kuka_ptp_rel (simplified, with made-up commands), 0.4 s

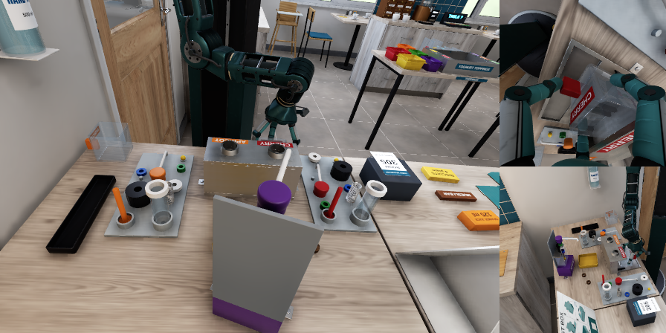R joints -97 4 91 27 -110 78, 26 279 66, 21 -3 -98, 86 48 17, 90, tips 0 -44 152, 49 28 152, -51 30 152. Torso joints 802. Base. Camera 644 495 505, -71 -32 -62, -48 87 10

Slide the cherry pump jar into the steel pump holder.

PTP_REL {A1 -1.58, A2 -0.59, A3 0.56, A4 0.35, A5 0.76, A6 1.46}
GRIP(113.1)
SET_thumb({thumb_x 0.0, thumb_y -18.4, thumb_z 0.2})
SET_index({index_x 10.3, index_y 6.3, index_z 0.0})
SET_middle({middle_x -10.5, middle_y 6.4, middle_z -0.1})
